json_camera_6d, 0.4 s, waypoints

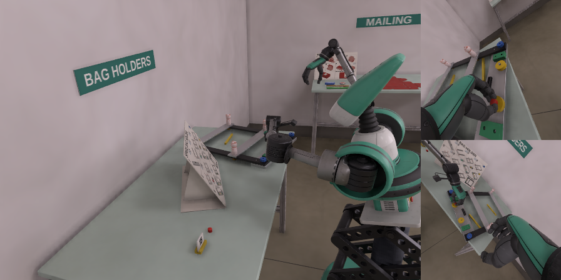R 585 -331 1689, 7 92 38, -100 6 3, 45, tips 15 17 124, 21 76 125, 4 76 125, -13 77 122, -28 79 109. L 353 41 1619, 11 92 39, -9 40 -91, 8, tips 16 -35 124, 23 -58 125, 7 -58 125, -10 -43 57, -22 -42 52. Base. Camera 753, -8 -92 -39
{"right": {"position": [0.585, -0.331, 1.689], "rotation": [-0.008, 0.386, -0.922, -0.997, 0.063, 0.035], "gripper": 0.045, "thumb": [0.015, 0.017, 0.124], "index": [0.021, 0.076, 0.125], "middle": [0.004, 0.076, 0.125], "ring": [-0.013, 0.077, 0.122], "little": [-0.028, 0.079, 0.109]}, "left": {"position": [0.353, 0.041, 1.619], "rotation": [0.990, -0.065, -0.126, -0.090, 0.398, -0.913], "gripper": 0.008, "thumb": [0.016, -0.035, 0.124], "index": [0.023, -0.058, 0.125], "middle": [0.007, -0.058, 0.125], "ring": [-0.010, -0.043, 0.057], "little": [-0.022, -0.042, 0.052]}, "base": [0.000, 0.000, 0.000]}

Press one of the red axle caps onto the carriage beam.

{"right": {"position": [0.585, -0.331, 1.690], "rotation": [-0.008, 0.386, -0.922, -0.997, 0.063, 0.035], "gripper": 0.045, "thumb": [0.015, 0.017, 0.124], "index": [0.021, 0.076, 0.125], "middle": [0.004, 0.076, 0.125], "ring": [-0.013, 0.077, 0.122], "little": [-0.028, 0.079, 0.109]}, "left": {"position": [0.353, 0.047, 1.622], "rotation": [0.990, -0.064, -0.126, -0.090, 0.398, -0.913], "gripper": 0.000, "thumb": [0.017, -0.056, 0.116], "index": [0.021, -0.046, 0.120], "middle": [0.005, -0.047, 0.120], "ring": [-0.010, -0.043, 0.056], "little": [-0.022, -0.042, 0.052]}, "base": [0.000, 0.000, 0.001]}
